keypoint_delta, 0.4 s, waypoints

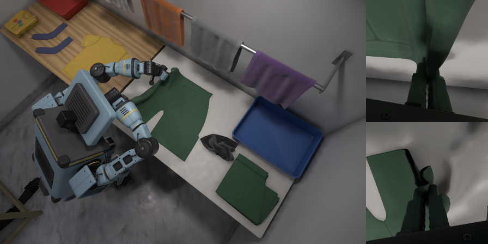R -396 1127 521, -2 99 16, -80 -11 58, 7. L -149 1187 781, 43 84 34, -62 0 79, 5. Base. Camera 1267, -4 94 35, 100 5 0

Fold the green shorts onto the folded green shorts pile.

R539471478484500501485497502 L513485489491500508499500503 B500500500
